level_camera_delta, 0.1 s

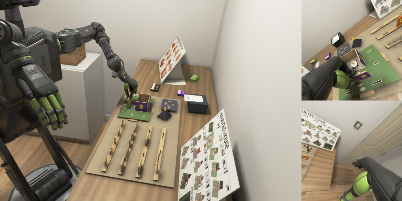R -253 378 528, 0 100 0, 83 0 -56, 96, tips 15 -12 123, 21 106 124, 4 106 125, -13 107 122, -28 104 102. L -76 719 1223, -4 100 -2, -100 -4 2, 0, tips 14 -37 125, 17 -51 125, 6 -44 68, -10 -41 61, -22 -40 55. Base. Camera 806, 3 52 86, 100 -7 0

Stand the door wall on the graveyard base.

R500500500500500500500 L500497500502501500501t502491497i500503498m500500501r500500500l500500500 B500500500
